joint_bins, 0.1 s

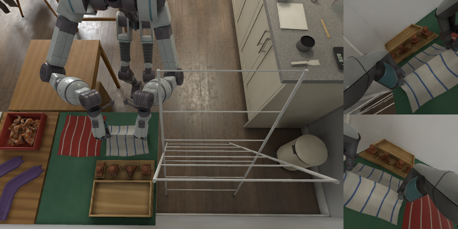R joints 76 27 -51 109 27 -88 56, 755 -4 66, 1 11 -99, 100 3 1, 0, tips 16 49 154, 25 63 155, 9 56 79. L joints 54 16 -12 115 11 -98 18, 740 192 67, 2 0 -100, -100 -3 -2, 0, tips 19 -46 154, 26 -65 155, 9 -56 78. Torso joints 408. Base. Camera 1060 394 1210, -37 -4 -93, -9 100 -1

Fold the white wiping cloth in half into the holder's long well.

128 128 128 129 127 128 128 0 128 128 128 128 128 128 128 128 128 129 128 127 129 126 128 129 0 128 128 128 128 128 128 128 128 128 128 128 128 128
